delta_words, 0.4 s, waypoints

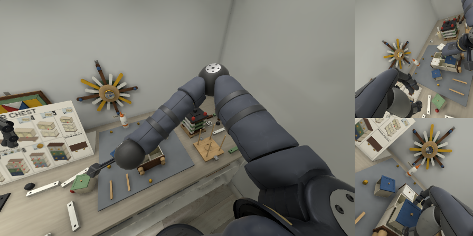R -170 442 285, 5 98 20, -48 -15 87, 36, tips 16 11 125, 15 79 125, 6 45 63, -10 42 56, -22 41 51. L -385 216 143, 0 100 0, -17 0 -99, 23, tips 15 -27 124, 24 -66 126, 7 -66 125, -10 -40 66, -21 -40 59. Base. Head -26 42. Camera 581, 0 66 75, 100 0 0

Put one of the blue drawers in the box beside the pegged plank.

R right 1 down 7 near 1 tipright 1 close 15t501515499i501487498m500500500r500500500l500500500 L right 0 close 1t500501500r500500500l500500500 B500500500
